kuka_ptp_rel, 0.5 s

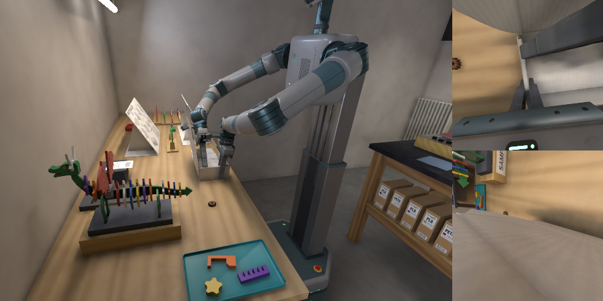R joints 58 30 -87 90 -94 43 -129, 579 11 960, 2 65 -76, -2 -76 -65, 0. L joints 67 19 -108 102 53 -72 93, 506 26 907, 14 -1 -99, -2 -100 0, 10. Torso joints 939. Base. Camera 786 983 1478, -28 -87 -40, -96 29 4

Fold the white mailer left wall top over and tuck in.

R: PTP_REL {A1 0.03, A2 0.22, A3 -0.03, A4 0.45, A5 -0.24, A6 -0.07, A7 0.31}
L: PTP_REL {A1 0.34, A2 0.39, A3 -0.82, A4 4.63, A5 -4.37, A6 -2.20, A7 5.00}
L: GRIP(25.6)
SET_base({forward 0.0, left 0.1, turn_left 0.05})
